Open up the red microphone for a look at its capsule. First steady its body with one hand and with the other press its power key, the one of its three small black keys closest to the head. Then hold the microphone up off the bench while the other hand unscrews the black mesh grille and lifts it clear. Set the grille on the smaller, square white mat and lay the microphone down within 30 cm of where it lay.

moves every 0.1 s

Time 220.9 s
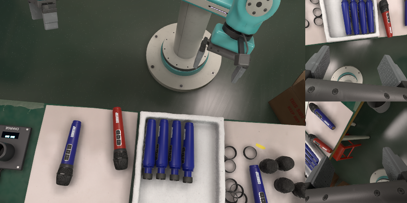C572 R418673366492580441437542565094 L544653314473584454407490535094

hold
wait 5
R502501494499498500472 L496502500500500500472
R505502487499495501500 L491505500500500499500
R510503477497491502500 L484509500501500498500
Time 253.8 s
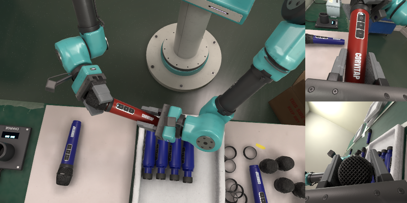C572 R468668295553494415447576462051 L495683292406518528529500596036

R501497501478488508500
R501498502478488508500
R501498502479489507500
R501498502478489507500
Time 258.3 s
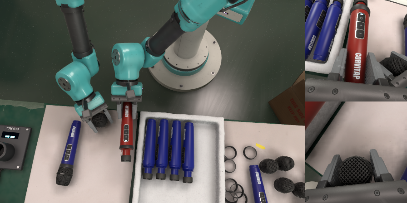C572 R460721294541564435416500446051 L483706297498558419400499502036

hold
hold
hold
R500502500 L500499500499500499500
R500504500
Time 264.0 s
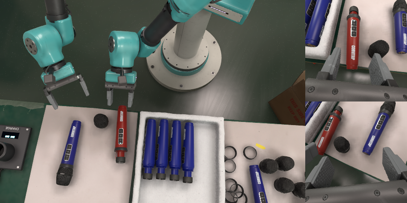C572 R438697310532562429410495456094 L477705309492557418400500510057

L500482518500504499500
L500487514500503499500
L500493509
L500496505
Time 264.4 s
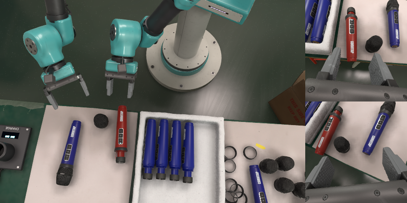C572 R438697310532562429410495456094 L477700315490557418401501513061

hold
hold
hold
hold
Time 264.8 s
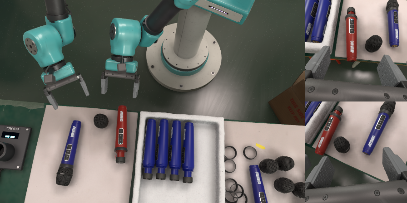C572 R438697310532562429410495456094 L477700315490557418401501513094

hold
hold
hold
hold
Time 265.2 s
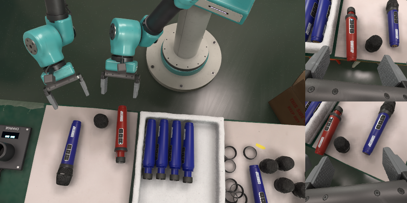C572 R438697310532562429410495456094 L477700315490557418401501513094

hold
hold
hold
hold
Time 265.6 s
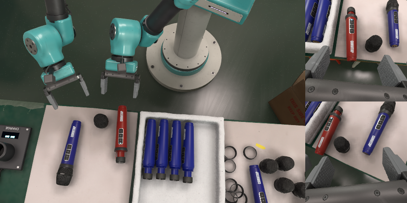C572 R438697310532562429410495456094 L477700315490557418401501513094

done
